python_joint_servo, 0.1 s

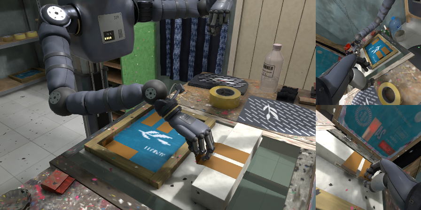R joints 46 24 -40 80 23 -57 27, 713 -163 81, 25 4 -97, 96 14 25, 11, tips 15 34 125, 24 62 126, 6 59 126, -10 40 66, -21 39 60. L joints 85 60 -57 98 116 -90 -38, 477 243 328, 0 0 -100, -13 99 0, 28, tips 15 -25 124, 24 -68 125, 6 -68 125, -10 -40 66, -21 -39 59. Torso joints 708. Base. Camera 999 -634 538, -61 63 -48, 72 69 -1
right.servo_j([0.797, 0.416, -0.690, 1.401, 0.396, -1.003, 0.464])
right.gripper.move(0.011)
right.move_thumb(0.015, 0.034, 0.125)
right.move_index(0.024, 0.062, 0.126)
right.move_middle(0.006, 0.059, 0.126)
right.move_ring(-0.010, 0.040, 0.066)
right.move_little(-0.021, 0.039, 0.060)
left.servo_j([1.483, 1.040, -1.001, 1.712, 2.031, -1.571, -0.658])
left.gripper.move(0.028)
left.move_thumb(0.015, -0.025, 0.124)
left.move_index(0.024, -0.068, 0.125)
left.move_middle(0.006, -0.068, 0.125)
left.move_ring(-0.010, -0.040, 0.066)
left.move_little(-0.021, -0.039, 0.059)
torso.move(0.708)
base.move(0.000, 0.000, 0.000)

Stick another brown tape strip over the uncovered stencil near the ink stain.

right.servo_j([0.798, 0.415, -0.690, 1.399, 0.396, -1.003, 0.463])
right.gripper.move(0.002)
right.move_thumb(0.015, 0.037, 0.125)
right.move_index(0.024, 0.056, 0.126)
right.move_middle(0.006, 0.053, 0.126)
right.move_little(-0.021, 0.040, 0.059)
left.servo_j([1.483, 1.039, -1.001, 1.711, 2.031, -1.572, -0.658])
left.move_index(0.024, -0.069, 0.125)
left.move_middle(0.006, -0.069, 0.125)
left.move_ring(-0.010, -0.040, 0.065)
